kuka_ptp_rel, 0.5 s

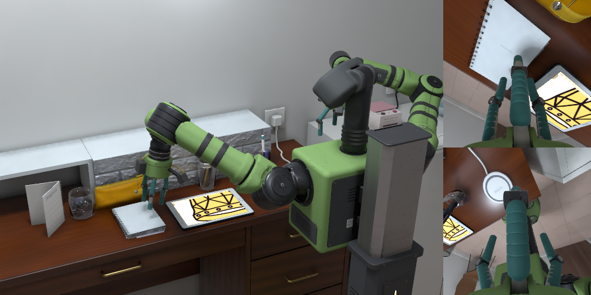R joints 112 50 -83 112 -67 106 -113, 400 -192 196, 0 0 -100, 0 -100 0, 102. L joints -38 134 17 99 -69 65 -92, 463 407 56, -1 20 -98, 88 -46 -10, 47. Torso joints 536. Camera -1083 867 993, 82 -37 -43, -41 -91 -1

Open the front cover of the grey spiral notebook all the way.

R: PTP_REL {A1 0.01, A2 0.06, A3 0.01, A4 0.06, A5 0.01, A6 -0.01, A7 0.01}
L: PTP_REL {A1 -2.04, A2 -0.67, A3 -0.67, A4 -0.40, A5 -1.38, A6 -2.13, A7 0.06}
